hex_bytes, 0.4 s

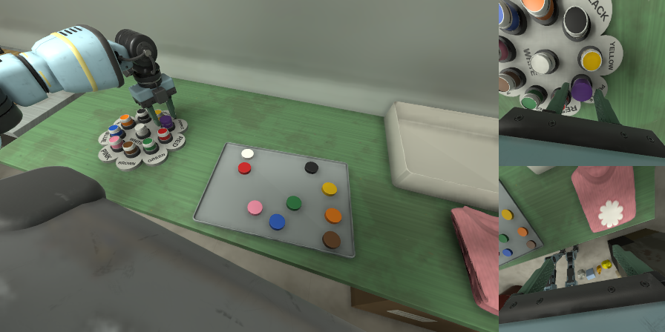R 395 233 55, 0 100 0, 91 0 -42, 110. L -274 412 525, 0 100 0, 68 0 74, 47. Base. Head 25 52. Camera 1316, 0 78 62, 100 0 0

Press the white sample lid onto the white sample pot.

8008008008008008000006BB86C6EE80080086C928800800800800800
